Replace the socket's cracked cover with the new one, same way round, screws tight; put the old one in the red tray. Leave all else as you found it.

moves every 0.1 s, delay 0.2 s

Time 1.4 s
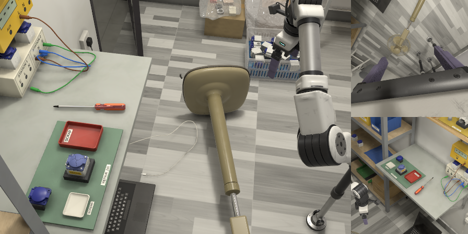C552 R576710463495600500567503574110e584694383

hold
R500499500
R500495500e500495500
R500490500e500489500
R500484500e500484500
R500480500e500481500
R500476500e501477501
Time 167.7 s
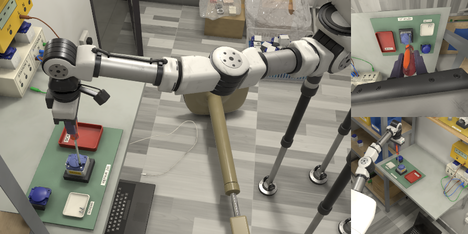C552 R437705403492600499491498400022e528670418

R501500500495557500500
R501500500495557500500e501498496
R501500501495557499500
R501499500495557499500
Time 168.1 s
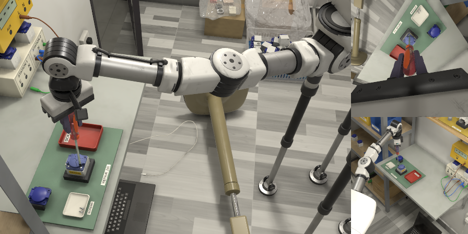C552 R437705403493600498416493446022e528670417

R501500500495557500500
R501500499495557500500e503499494
R501500499495557500500
R501499500495553499500
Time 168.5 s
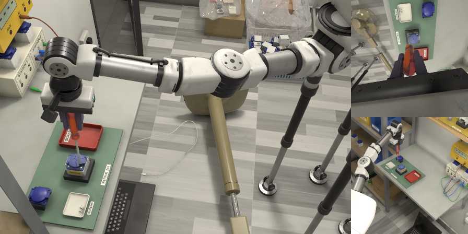C552 R438705403493600497401493515022e529670416

R501500500497534500500
R500500500499514500500
hold
hold
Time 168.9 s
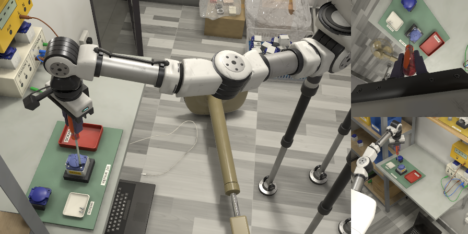C552 R438705403492600497428496569022e529670415

hold
R500501500
R500504500
R500507500
R500508500
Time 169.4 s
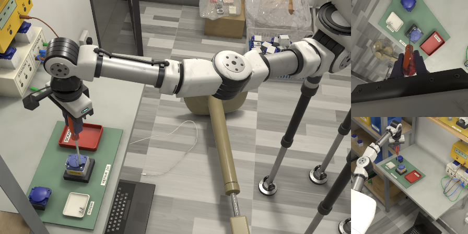C552 R438705403493600497428496569022e529670415

R499508499500496500500
R499509499502478500500
R498509499504457500500e499501500
R498509500505445500500e498501501
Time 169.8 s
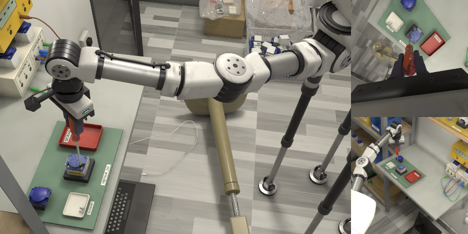C552 R438706403492600497425496566022e530671414

R498509499506442500500e497502502
R498509499506442500500e497503501
R498509499506441500500e497503501
R498509500506441499500e498503502
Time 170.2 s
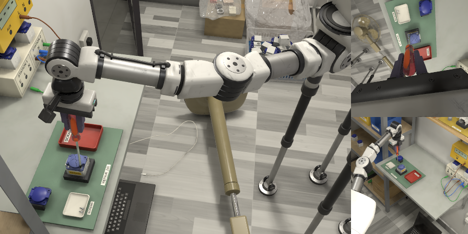C552 R438706403492600497400492497022e530671414

R498509500506441500500
R498509499506442500500
R498509499506442500500
R498509499506442500500
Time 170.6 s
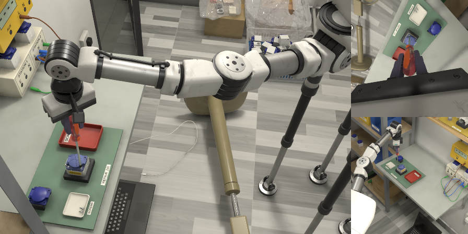C552 R438706403492600497434492425022e529671414

R498509499506441500500
R498509499507441500500e499502500
R498509499507441500500e502501499
R499509500506442500500
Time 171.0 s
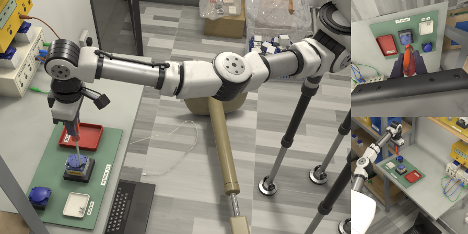C552 R437706403492600497499497400022e529671415

R499509500506442500500
R499509500506442501500
R499509500507441501500
R498509499507441501500
